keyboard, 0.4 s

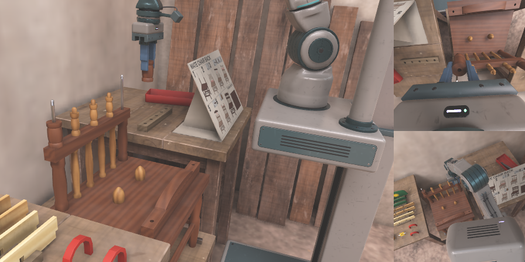R -130 194 962, 0 100 0, -31 0 -95, 31. Base. Camera 1255, 3 38 93, 100 -8 0

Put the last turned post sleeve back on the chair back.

> a66 r28 w36 x10
